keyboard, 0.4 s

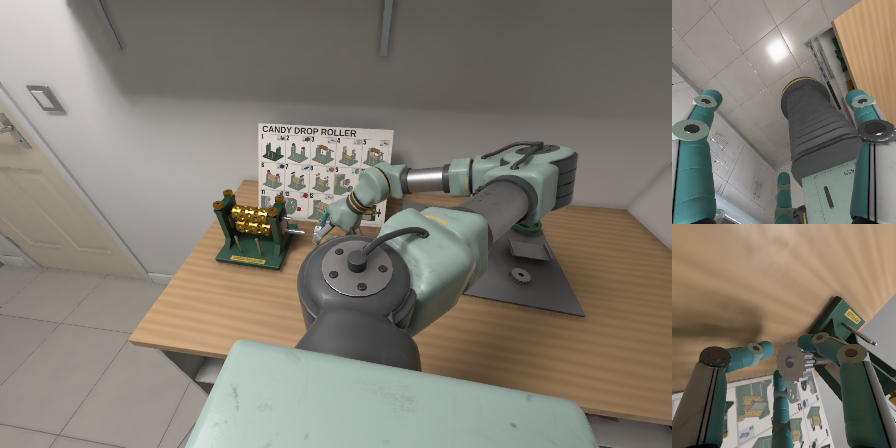R -36 519 520, -56 82 10, -81 -57 14, 37, tips 0 -22 144, 27 10 146, -27 10 145. L -425 149 -22, 0 100 0, 18 0 98, 142, tips 0 82 147, 71 -41 147, -71 -41 147. Base. Head -80 42. Camera 581, 0 67 74, 100 0 0

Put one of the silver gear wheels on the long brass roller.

R> a16 r2 s1 k1 j1 x15
